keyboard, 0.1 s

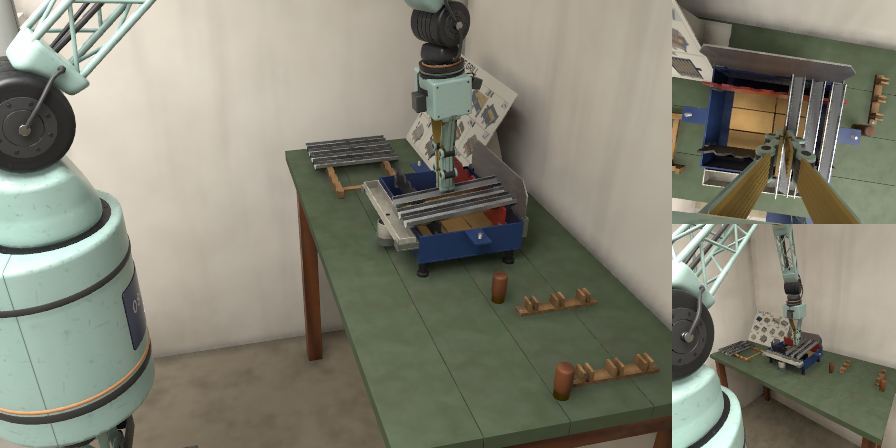R 218 630 1309, 8 100 2, 22 0 -97, 4. Base. Camera 795, -1 49 87, 100 3 0

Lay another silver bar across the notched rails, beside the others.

> f2 x4
